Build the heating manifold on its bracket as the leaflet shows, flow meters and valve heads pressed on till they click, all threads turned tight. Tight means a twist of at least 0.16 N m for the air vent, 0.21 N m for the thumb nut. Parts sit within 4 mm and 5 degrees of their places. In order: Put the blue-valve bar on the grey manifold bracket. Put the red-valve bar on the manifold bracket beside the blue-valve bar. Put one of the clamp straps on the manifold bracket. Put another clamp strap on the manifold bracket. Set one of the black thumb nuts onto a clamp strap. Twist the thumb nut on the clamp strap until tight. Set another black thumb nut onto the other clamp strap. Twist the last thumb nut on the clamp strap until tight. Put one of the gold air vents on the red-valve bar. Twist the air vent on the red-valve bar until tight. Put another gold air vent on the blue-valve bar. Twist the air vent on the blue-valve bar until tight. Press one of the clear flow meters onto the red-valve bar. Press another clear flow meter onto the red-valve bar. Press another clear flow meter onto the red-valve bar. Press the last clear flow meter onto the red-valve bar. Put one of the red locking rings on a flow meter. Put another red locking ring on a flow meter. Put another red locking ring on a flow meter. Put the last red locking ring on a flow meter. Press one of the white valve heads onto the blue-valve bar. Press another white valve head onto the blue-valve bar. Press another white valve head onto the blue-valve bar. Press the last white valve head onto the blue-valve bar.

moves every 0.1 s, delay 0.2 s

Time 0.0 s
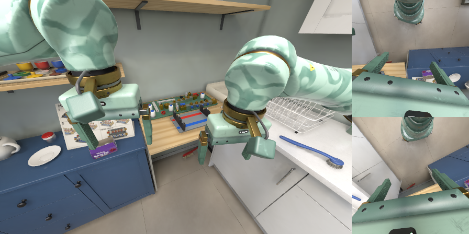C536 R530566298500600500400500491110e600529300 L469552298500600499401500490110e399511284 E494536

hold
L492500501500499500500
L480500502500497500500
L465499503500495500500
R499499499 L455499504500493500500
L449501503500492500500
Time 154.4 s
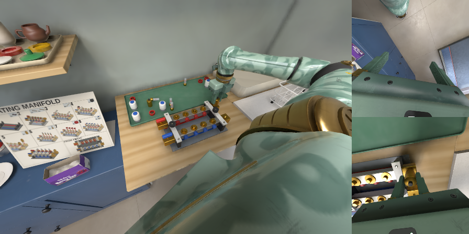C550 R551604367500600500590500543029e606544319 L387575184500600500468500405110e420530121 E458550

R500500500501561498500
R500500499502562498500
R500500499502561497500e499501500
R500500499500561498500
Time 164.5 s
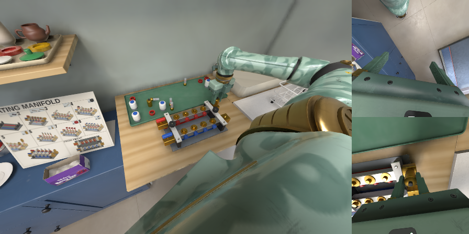C550 R551605367500600500590500543029e605544320 L387575184500600500468500405110e420530121 E458550

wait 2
R500500499501525500500
R500500499501550499500
R500500499501562499500e498500501
R500500499501563498500
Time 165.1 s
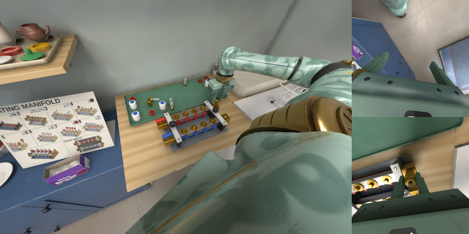C550 R551605367500600500598500522029e606544319 L387575184500600500468500405110e421530121 E458550

R500500499501563498500
R500500499501563498500
R500500499501563498500e499499501
R500500499500562498500
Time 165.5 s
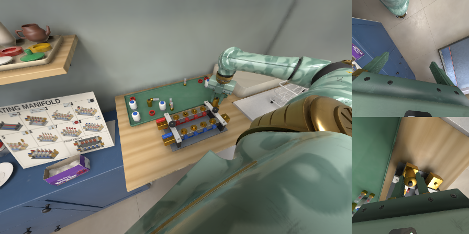C550 R551605367499600500578501438029e606544319 L387575184500600500468500405110e420530121 E458550

R500500499500562498500
R500500499500562498500e498498502
R500500499500561498500
R500500499500561499500
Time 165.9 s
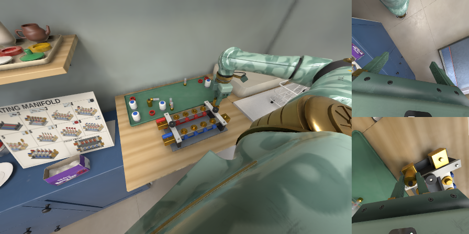C550 R551605367499600500500500400029e606543319 L387575184500600500468500405110e420530121 E458550

R500500499501561499500
R500500500501562499500e499501500
R500500500501563499500
R500500500501563498500
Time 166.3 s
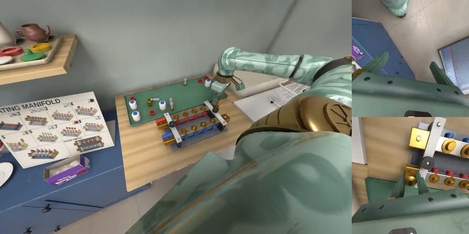C550 R551605367499600500423499436029e606542320 L387575184500600500468500405110e420530121 E458550

R500500500501562498500
R500500500502561498500
R500500500502562498500e498501500
R500500500501562498500
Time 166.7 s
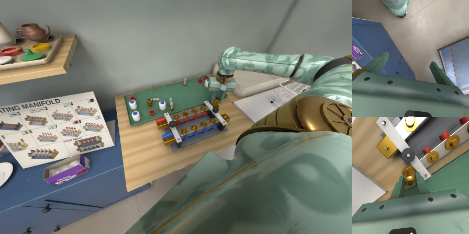C550 R551605367498600500402499520029e606541320 L387575184500600500468500405110e420530121 E458550

R500500500501562498500
R500500499501558498510
R500500499500535498508
R500499500499508499500
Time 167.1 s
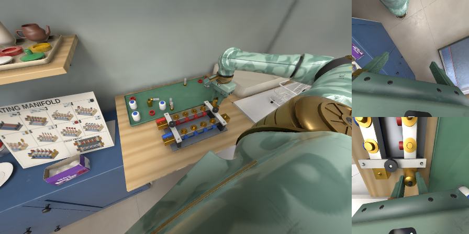C550 R551605367499600501454499589030e606541320 L387575184500600500468500405110e420530121 E458550

R500499501499477500500
R500500500499454501500e499504498
R500500500499443501500
R500499500499441501500
